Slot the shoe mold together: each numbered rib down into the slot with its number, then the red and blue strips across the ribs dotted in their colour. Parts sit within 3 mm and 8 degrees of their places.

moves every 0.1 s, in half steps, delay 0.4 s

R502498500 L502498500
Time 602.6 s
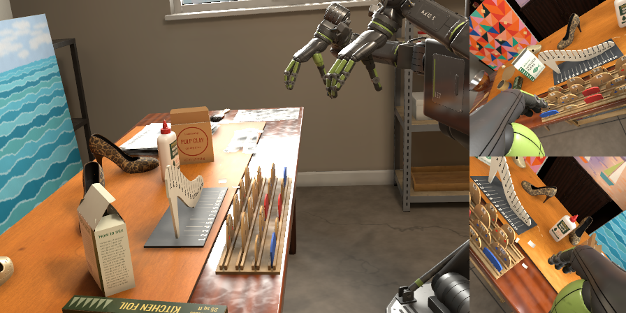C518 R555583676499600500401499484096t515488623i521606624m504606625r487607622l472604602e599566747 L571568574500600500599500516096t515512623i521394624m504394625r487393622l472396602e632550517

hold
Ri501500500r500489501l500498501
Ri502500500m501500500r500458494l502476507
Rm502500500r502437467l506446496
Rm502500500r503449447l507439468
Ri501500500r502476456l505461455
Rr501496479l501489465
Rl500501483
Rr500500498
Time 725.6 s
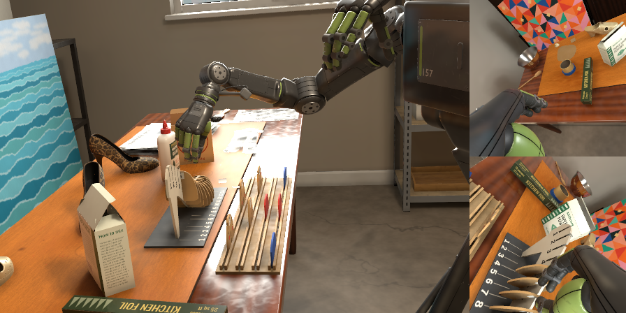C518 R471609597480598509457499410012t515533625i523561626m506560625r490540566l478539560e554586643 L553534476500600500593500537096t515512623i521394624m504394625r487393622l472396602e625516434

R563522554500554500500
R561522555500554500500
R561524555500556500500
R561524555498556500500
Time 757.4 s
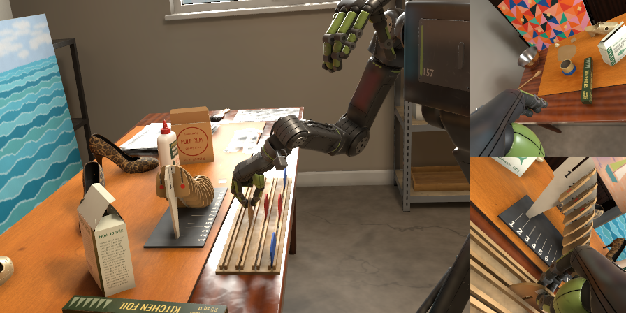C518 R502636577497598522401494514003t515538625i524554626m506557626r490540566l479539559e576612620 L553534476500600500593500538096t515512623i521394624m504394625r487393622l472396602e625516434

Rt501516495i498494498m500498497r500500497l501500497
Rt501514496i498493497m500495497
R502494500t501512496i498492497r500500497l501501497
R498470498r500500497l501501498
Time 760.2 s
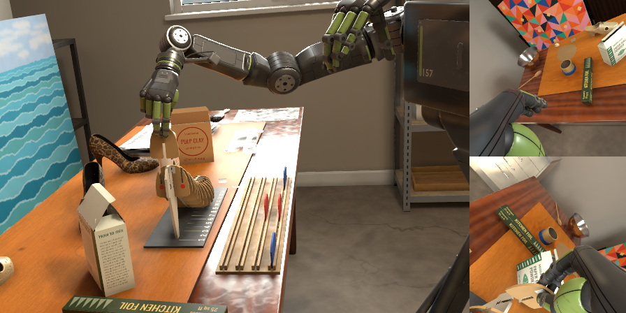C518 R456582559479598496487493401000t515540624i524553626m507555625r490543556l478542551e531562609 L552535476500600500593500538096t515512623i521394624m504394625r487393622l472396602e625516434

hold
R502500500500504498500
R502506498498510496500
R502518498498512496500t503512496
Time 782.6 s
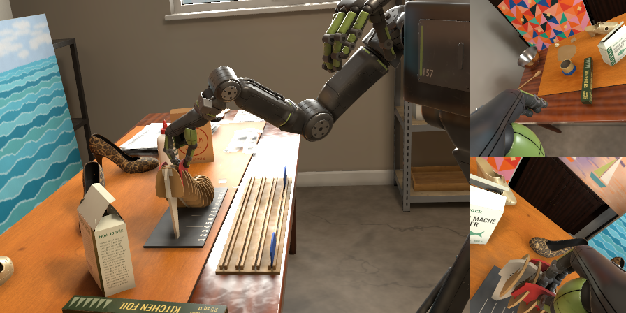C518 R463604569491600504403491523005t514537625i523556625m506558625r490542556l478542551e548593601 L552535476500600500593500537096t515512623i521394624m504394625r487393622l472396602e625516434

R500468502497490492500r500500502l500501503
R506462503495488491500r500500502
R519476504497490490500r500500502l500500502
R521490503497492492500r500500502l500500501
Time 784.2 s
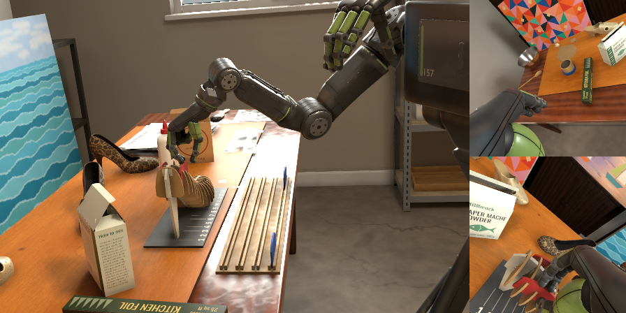C518 R467602570498600500401498514012t515532624i523559625m506560625r490540566l479539559e548592602 L553534476500600500593500538096t515512623i521394624m504394625r487393622l472396602e625516434

R536494469
R562518446500500502500i500501500e522522497
R582546431i499498499e531534504
R586558429500500502500e533534504
R585562427500500502500e529528502
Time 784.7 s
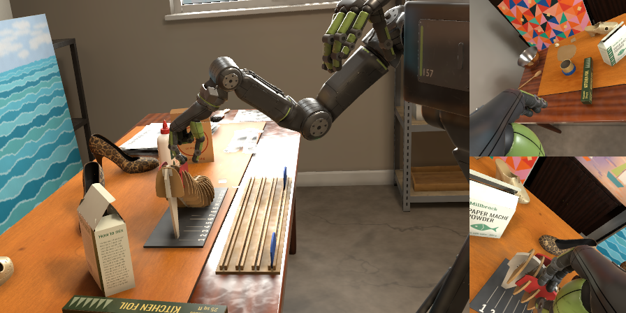C518 R469601568499600500401499514014t515532624i524562626m506561626r490540566l479539559e548592601 L552535476500600500593500538096t515512623i521394624m504394625r487393622l472396602e625516434

R583560425500500502500i500499500e522518501
R584562427500500502500e521516491
R584562427500500502500e531522476
R580558431500500502500e540526465
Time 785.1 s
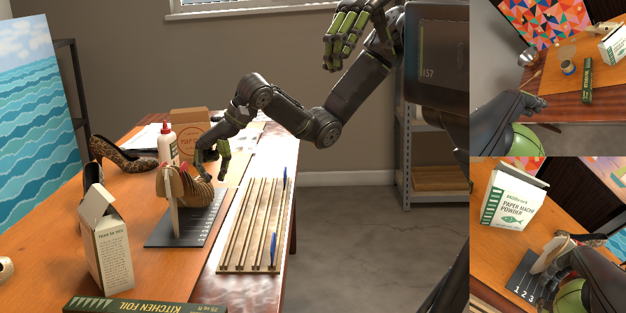C518 R485611553497600500401497514013t515532624i524561626m506561626r490540566l479539559e554599601 L553534476500600500593500538096t515512623i521394624m504394625r487393622l472396602e625516434

R573552436500500502500e540522463
R557544453
R535538471
R517526488
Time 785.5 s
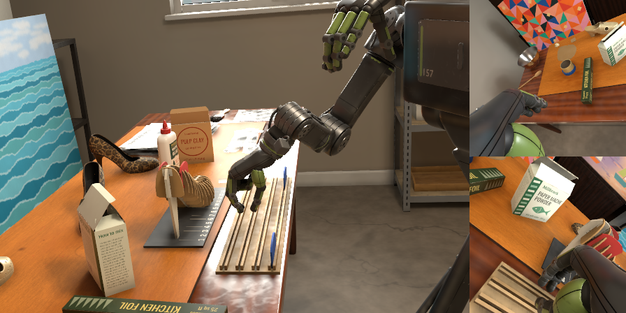C518 R503625536495600501401495514013t515532624i524561626m506561626r490540566l479539559e560603599 L552535476500600500593500538096t515512623i521394624m504394625r487393622l472396602e625516434

R508512497
R502500502498500502500
R500498502
hold
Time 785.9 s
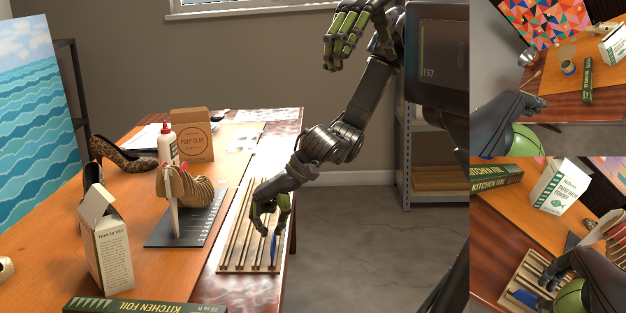C518 R513634527494600502401494514013t515532624i524560626m506561626r490540566l479539559e567607593 L553534475500600500593500538096t515512623i521394624m504394625r487393622l472396602e625516434

R498504502
R496516501
R496526501498498502500
R498528502
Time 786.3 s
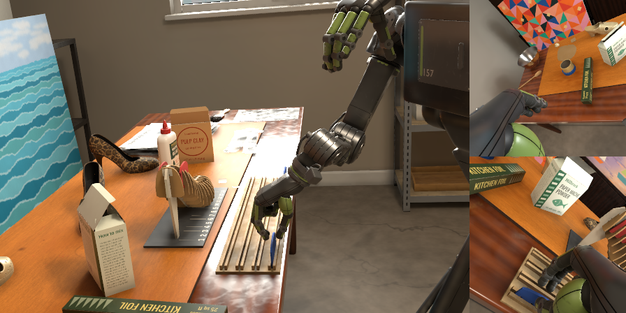C518 R514635527493600501401493514013t515532624i524560626m506561626r490540566l479539559e568608593 L553535476500600500593500538096t515512623i521394624m504394625r487393622l472396602e625516434

R501522504500500500500t500505500i500494500m500494500
hold
Rt500505500i500494500m500494500
Rt500505500i500494500m500494500
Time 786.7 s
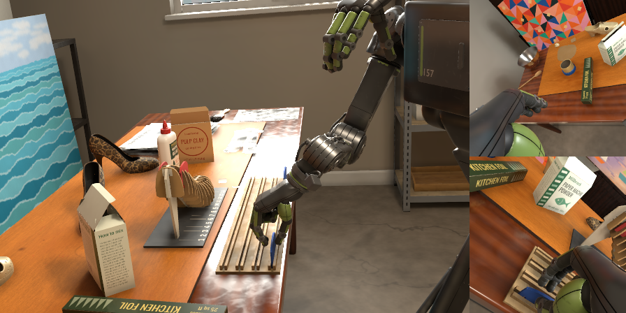C518 R513639526493600501401493513013t515532624i524560626m506561626r490540566l479539559e569608593 L553535476500600500593500538096t515512623i521394624m504394625r487393622l472396602e625516434

R501484504t500505500
R499458506t501504498i499497498m500497498
R485440524t501511495i498495497m499495496r500501498l500501498
R463436557t502518493i498493496m499493495r500500497l501500497
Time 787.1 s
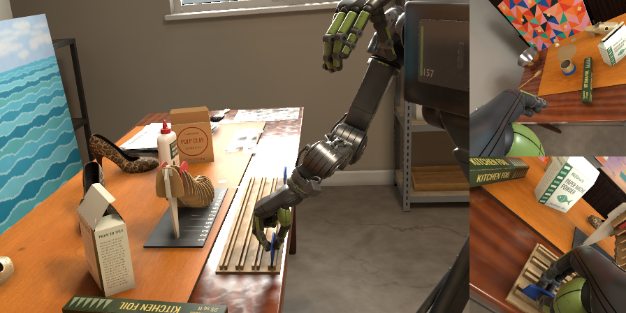C518 R513642527493600501401493514003t515537625i524555626m506555626r490540566l479539559e569609594 L553535476500600500593500538096t515512623i521394624m504394625r487393622l472396602e625516434

R446442583t502518493l501500497e463484557
R439450594i498492497m499492496r500500497l501501498e462480567
R436454599t502516494r500500497l500500498
R438456597l500500498
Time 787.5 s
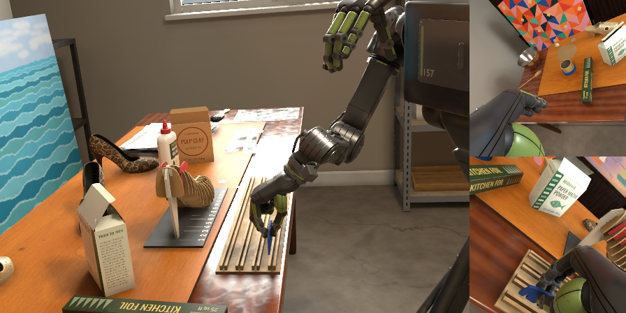C518 R511633530493600501401493514000t515538624i524553625m506553625r490540565l479539558e567608594 L553535475500600500593500538096t515512623i521394624m504394625r487393622l472396602e625516434

R438456597r500500497l500500498
R436456597
R436456597r500501497l500501498
R436456599e477466559
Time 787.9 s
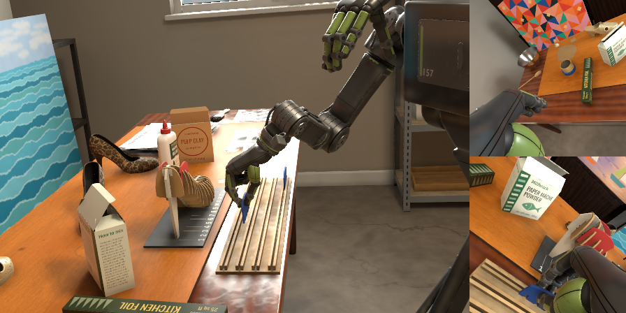C518 R497622550493600501401493514000t515539624i524553625m506553625r490540561l479540555e560604608 L552534476500600500593500538096t515512623i521394624m504394625r487393622l472396602e625516434

R438458599e479462557
R438456597r499501499l500501499
R438456597500500502500
R436458599
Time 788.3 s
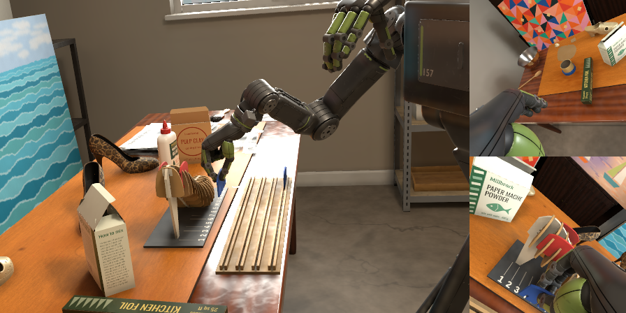C518 R483613571493600501401493514000t515539624i524553625m505553625r491540558l479540553e556599621 L553535476500600500593500538096t515512623i521394624m504394625r487393622l472396602e625516434

R438470597r500501499l500501499
R438490597
R451524577
R475560543
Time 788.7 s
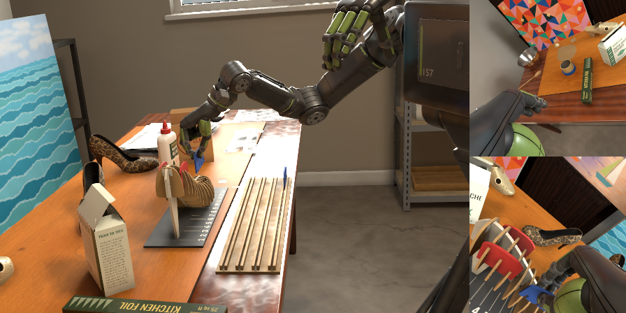C518 R469604592493600501401493513000t515539624i524553625m505553625r490541557l478541552e551591632 L552534476500600500593500538096t515512623i521394624m504394625r487393622l472396602e625516434

R494574515
R502560502
R504536498500500500500
R504514498
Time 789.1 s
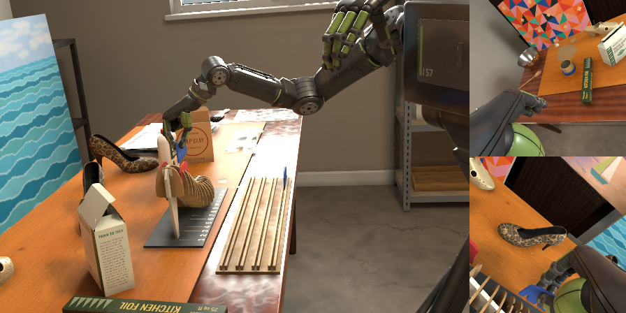C518 R457606610493600500401493513000t515539624i524553625m505553625r490542556l478542551e549585638 L552534476500600500593500538096t515512623i521394624m504394625r487393622l472396602e625516434

hold
hold
hold
hold
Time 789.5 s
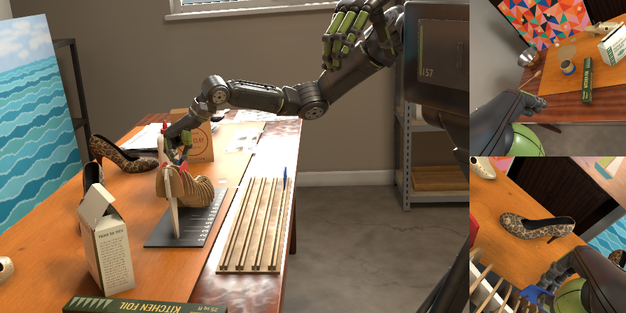C518 R456617611493600500401493513000t515539624i524553625m505553625r490542556l478542551e552588638 L552534476500600500593500538096t515512623i521394624m504394625r487393622l472396602e625516434

hold
R504496498
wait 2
R502498500
hold
R502498500
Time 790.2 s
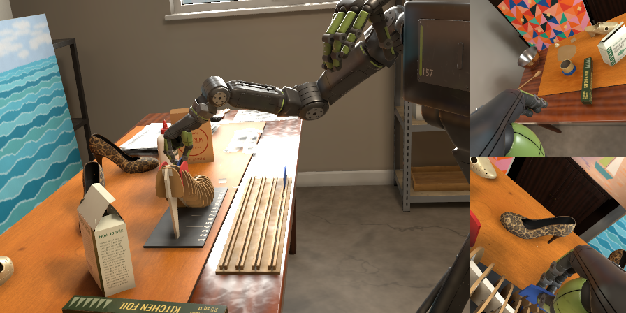C518 R456617611493600500401493513000t515539624i524553625m505553625r490542556l478542551e553589638 L552534476500600500593500538096t515512623i521394624m504394625r487393622l472396602e625516434

R504504498502500502500
R503510496504502503500
R503516496
R502518500
R502522502
R502522500t501516494i498491496m500493496r500501500
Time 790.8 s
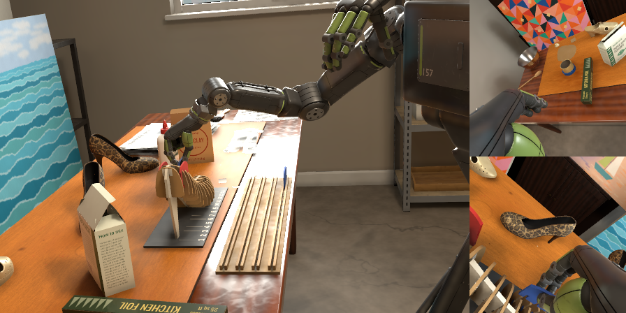C518 R457618610492600502401492513000t515539624i524553625m505553625r490542556l478542551e553589638 L552534476500600500593500538096t515512623i521394624m504394625r487393622l472396602e625516434

R504524498
R502522498
R502516500
hold
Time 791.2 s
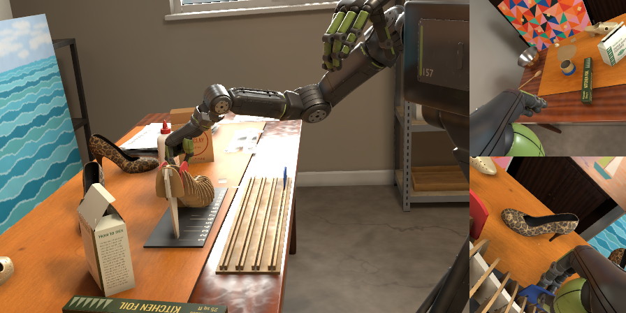C518 R456623610491600502401491514000t515539624i524553625m506553625r490542556l478542551e554590637 L553534476500600500593500538096t515512623i521394624m504394625r487393622l472396602e625516434

hold
hold
R504492499
R504482499
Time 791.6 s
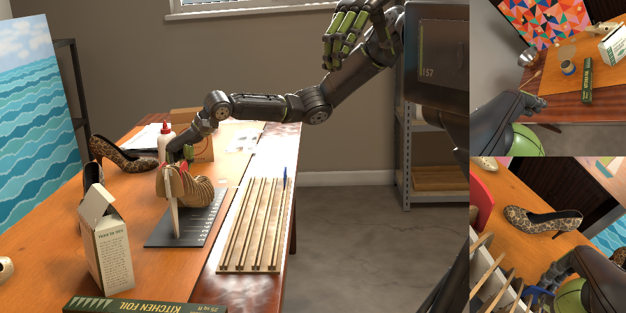C518 R456626610491600502401491514000t514539624i524553625m506553625r490543556l478542551e554592636 L552534476500600500593500538096t515512623i521394624m504394625r487393622l472396602e625516434

R502474502
R500470502
R502470500
R502470498
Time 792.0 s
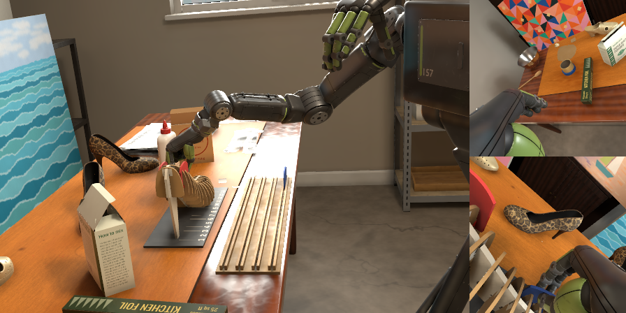C518 R457626610492600503401492514000t514539624i524553625m506553625r490543556l478542551e555592636 L552535476500600500593500538096t515512623i521394624m504394625r487393622l472396602e625516434

R502470500
R502472500
hold
R502494500
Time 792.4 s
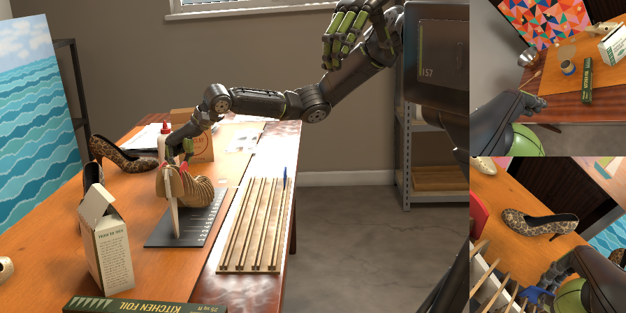C518 R457621610492600503401491514000t514539624i524553625m506553625r490543556l478542551e554591637 L552534476500600500593500538096t515512623i521394624m504394625r487393622l472396602e625516434

R502500500
hold
hold
hold
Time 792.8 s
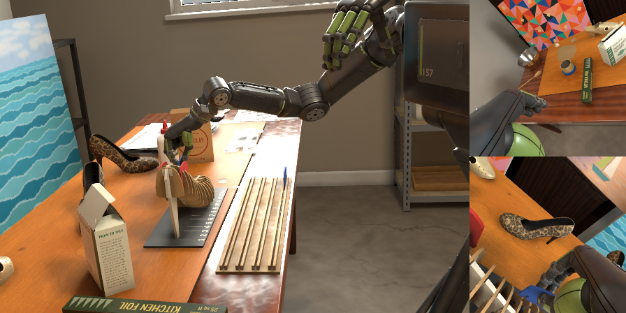C518 R457617610492600503401491514000t514539624i524553625m506553625r490543556l478542551e553589637 L552534476500600500593500538096t515512623i521394624m504394625r487393622l472396602e625516434

R502506502502506500500
R502512502504512498500
R502518502e497500494
R504520499
R504522501
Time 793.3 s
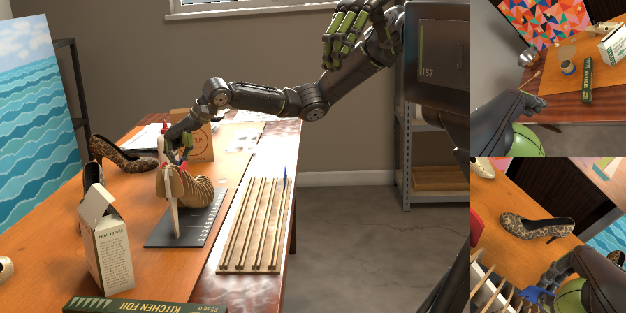C518 R456617610492600503401491515000t514539624i524553625m506553625r490543556l478542551e553589637 L552534476500600500593500538096t515512623i521394624m504394625r487393622l472396602e625516434

R504524499
R502524498
R502524498
hold
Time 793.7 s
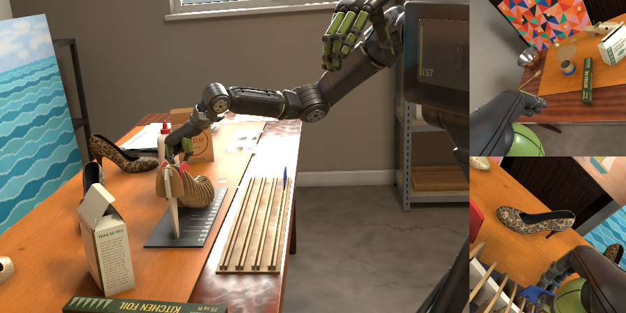C518 R457622610493600504402492519000t514539624i524552625m506553625r490543556l478542551e553590636 L552534476500600500593500538096t515512623i521394624m504394625r487393622l472396602e625516434

R504506499t503516494
hold
hold
R502504500504502499500
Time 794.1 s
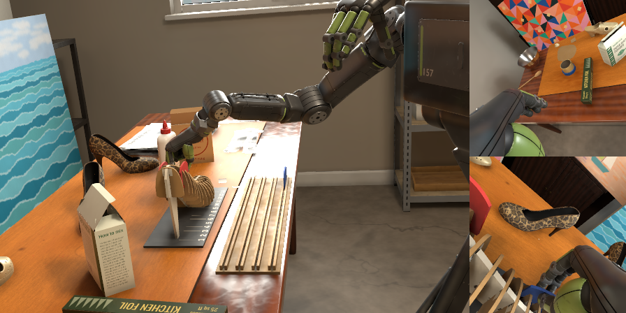C518 R457626610493600504402492519000t514539624i524552625m506553625r490543556l478542551e553591635 L553534476500600500593500538096t515512623i521394624m504394625r487393622l472396602e625516434

R502506498506502497500
R502508498
R502510498
R502510500
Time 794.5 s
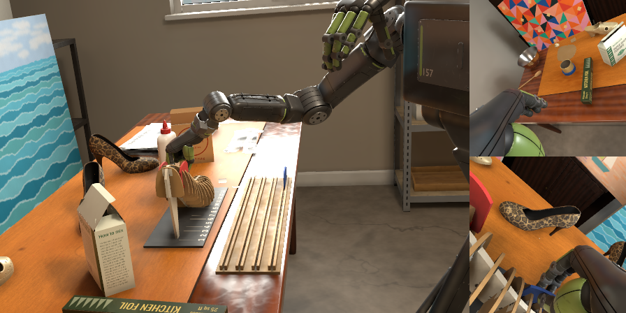C518 R457627610493600505402492519000t514539624i524553625m506553625r490543556l478542551e554591635 L552534476500600500593500538096t515512623i521394624m504394625r487393622l472396602e625516434

R502510500
hold
hold
hold
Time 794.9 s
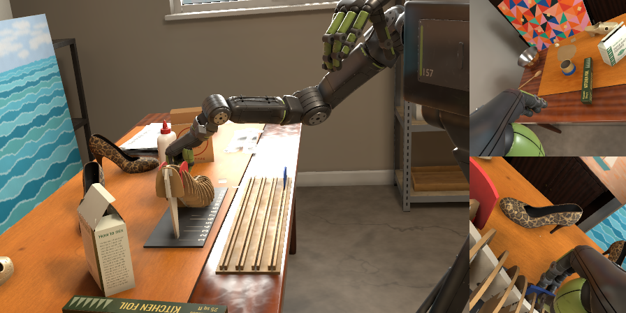C518 R457629610494600507402493520000t514539624i524552625m506553625r490543556l478542551e553591634 L552534476500600500593500538096t515512623i521394624m504394625r487393622l472396602e625516434

Rt502512496i498493498m500494498
Rt501504499i499498499m500498499
Rt500499500i500501500m500501500
Rt500497500i500503500m500503500
Rt500495500i500505500m500505500
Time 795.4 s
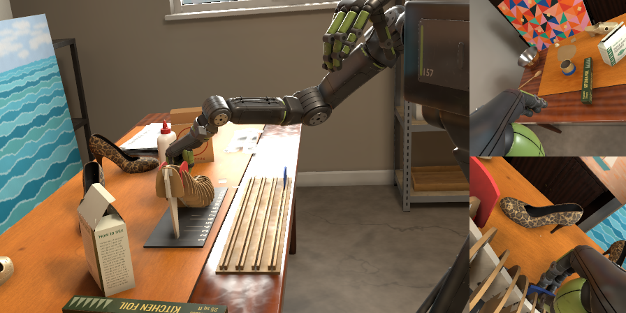C518 R456629610494600507402492520000t514539624i524553625m506553625r490543556l478542551e553592633 L553534476500600500593500538096t515512623i521394624m504394625r487393622l472396602e625516434

hold
Rt500499500
Ri501502500
R502494500t500501500
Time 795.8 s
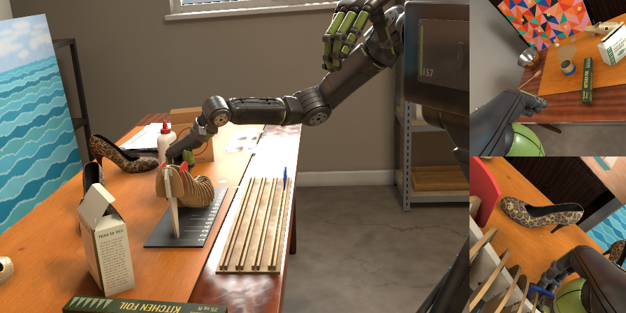C518 R456630610494600507402493520003t514537624i523555625m506556625r490543556l478542551e553592633 L552535476500600500593500538096t515512623i521394624m504394625r487393622l472396602e625516434

R502474500496496497500
R503456506491492493500
R517462526491492493500i500501500m500501500r500499502l500499501
R532482542493494495500t500499500l501498503
R524498533496496497500t501499500m500501500r500498506l501498506
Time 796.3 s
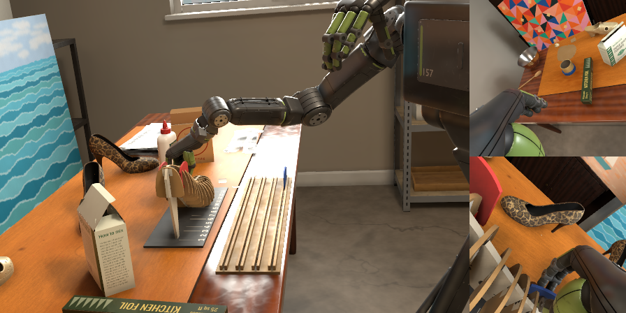C518 R457630610494600507402493520009t514535624i524559625m506559625r490543556l478542551e553592633 L552534476500600500593500537096t515512623i521394624m504394625r487393622l472396602e625516434

R510504513m500501500r500499504l500499504
R502510500
R502516498i500501500r500500502l500500502
R504518498
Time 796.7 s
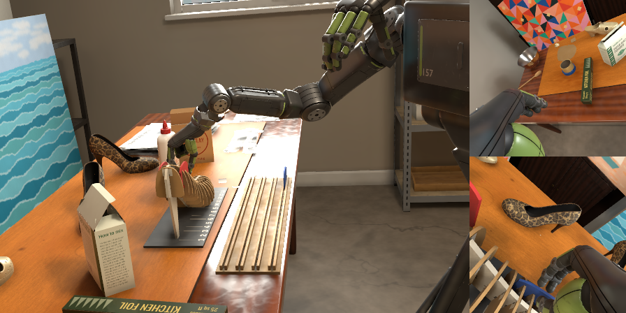C518 R460624614499600501401498515010t514534624i524560625m506560625r490542558l478541552e555590640 L552535476500600500593500538096t515512623i521394624m504394625r487393622l472396602e625516434

R504518499r500500502
Ri500501501r500500502l501500501
R504512501r500500502
Ri500502501l500500501
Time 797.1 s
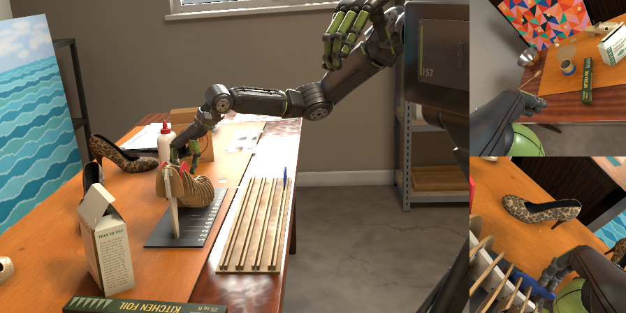C518 R461626616499600500401499514011t515534624i524560625m506560625r490541562l478540556e556590641 L552534476500600500593500538096t515512623i521394624m504394625r487393622l472396602e625516434

Rm500502501l500499501
R506508501i500503501
R517492506
R536474514i500503501
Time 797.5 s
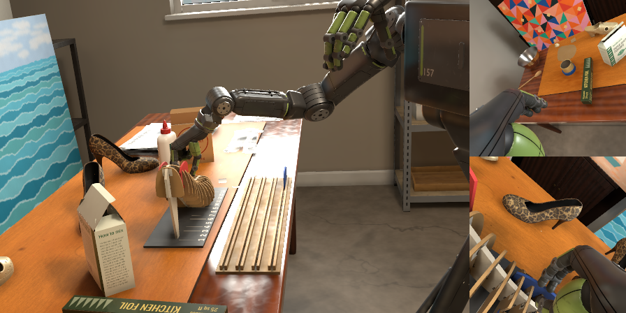C518 R461627616498600500401498514010t515534624i524559625m506560625r490541565l479540558e556591641 L553534476500600500593500538096t515512623i521394624m504394625r487393622l472396602e625516434

R570476529
R606492539500500502500i500499500m500499500r500499501
R623508545
R625514545500500502500
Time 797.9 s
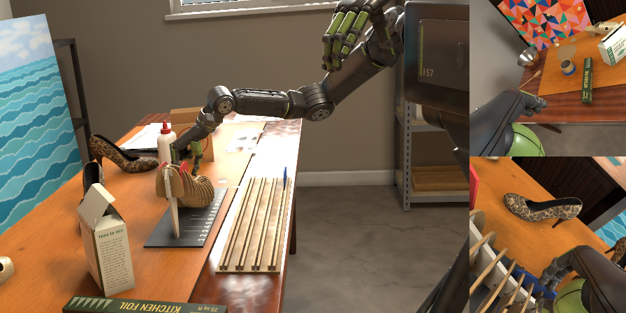C518 R463626616499600500401499514013t515534624i524562626m506561626r490541565l479539559e557591641 L552535476500600500593500538096t515512623i521394624m504394625r487393622l472396602e625516434

R625516545500500502500t500499500
R625516545500500502500
R622516543500500502500
R620516543
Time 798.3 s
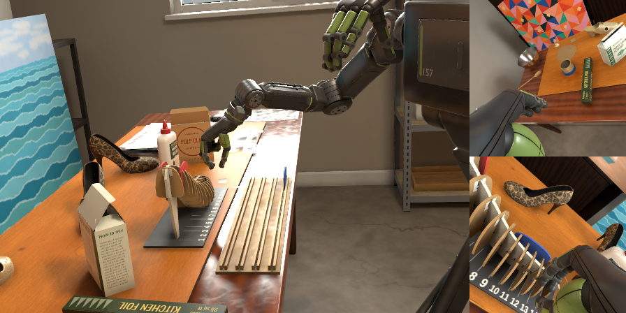C518 R485625625497600501401497514012t515534624i524561626m506561626r490540566l479539559e573591657 L553534476500600500593500537096t515512623i521394624m504394625r487393622l472396602e625516434

R614514540500500502500
R599512536
R570518525502500502500
R542522515
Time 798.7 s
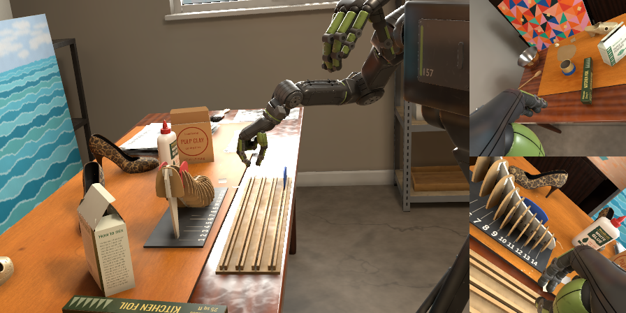C518 R511629634495600501401495514013t515533624i524561626m506561626r490540566l479539559e600589669 L552534476500600500593500538096t515512623i521394624m504394625r487393622l472396602e625516434

R519514508
hold
R500500500
hold
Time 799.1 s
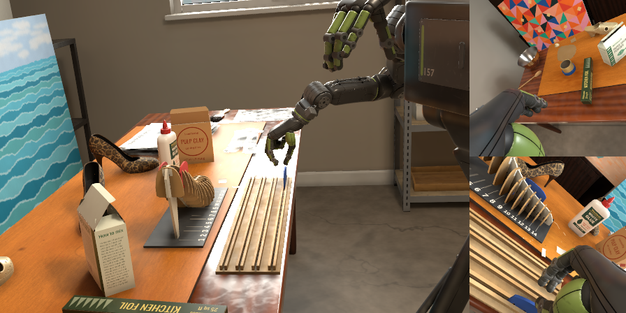C518 R529633641494600501401493514013t515533624i524561626m506561626r490540566l479539559e625586669 L553534476500600500593500538096t515512623i521394624m504394625r487393622l472396602e625516434

hold
hold
hold
R500500500
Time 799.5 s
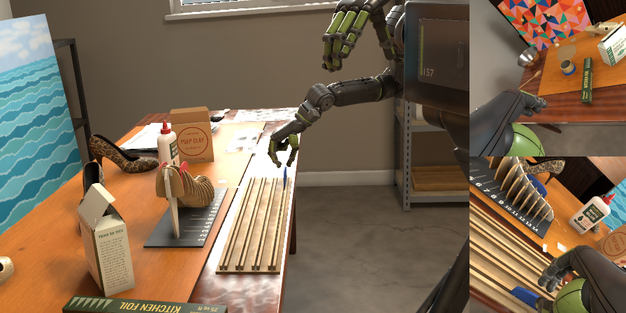C518 R530634642494600501401494514013t515533624i524561626m506561626r490540566l479539559e628586669 L553534476500600500593500537096t515512623i521394624m504394625r487393622l472396602e625516434

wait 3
R502510498
R501524496e503506496
R501530496e503508494
R502526498t500504500i500494499m500494499e505510491
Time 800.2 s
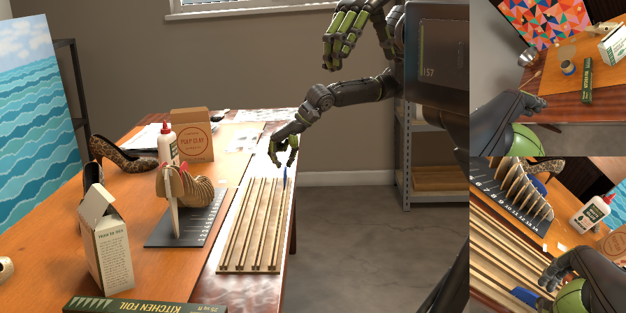C518 R530635642494600501401494514013t515533624i524561626m506561626r490540566l479539559e628586669 L553534476500600500593500538096t515512623i521394624m504394625r487393622l472396602e625516434

R502516498e503508494
R502504500500500502500t500504501i500494500m500494500e502502500
Rt500504500i500496500m500495500e502500502
Rt500505500i500495500m500496500
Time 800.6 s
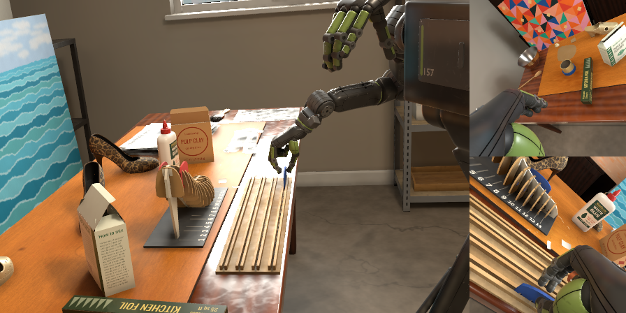C518 R530640641494600501401494514013t515533624i524561626m506560626r490540566l479539559e628587668 L553534476500600500593500538096t515512623i521394624m504394625r487393622l472396602e625516434

Rt500502499i500499499m500499499
Rt501509497i499497499m500497498r500501499
Rt501515494i498495497m499494496r500500497l501500498
R500494500t502518493i498492497m499492496
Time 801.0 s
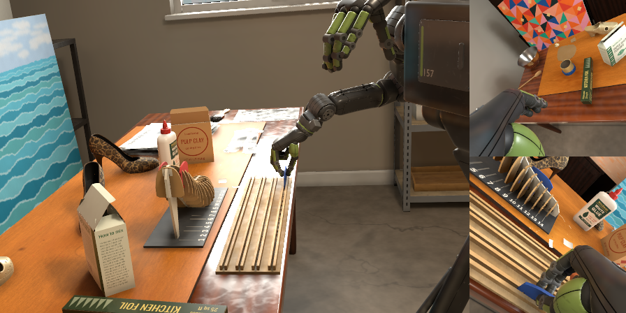C518 R530641641493600501401493513002t515537625i524554626m506553626r490540566l479539559e628588667 L553534476500600500593500538096t515512623i521394624m504394625r487393622l472396602e625516434

R492474497r500500497l501501497
R478454489t502516494r500500497
R446450471r500500497l501500498
R414456454r500500497l500500498
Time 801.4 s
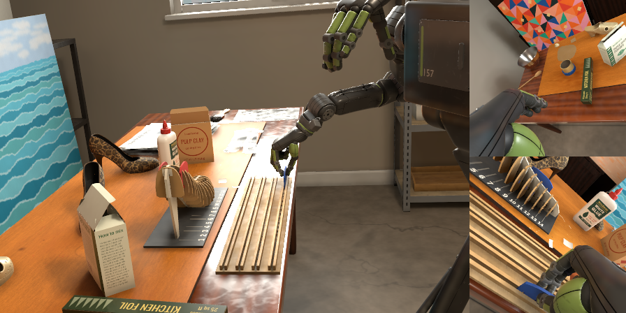C518 R530641641493600501401493513000t515539624i523553625m506553625r490540564l479539558e629588667 L553534476500600500593500538096t515512623i521394624m504394625r487393622l472396602e625516434

R395458447
R393460447r500500497l500500498
R392458445
R392456445r499501498l500501498
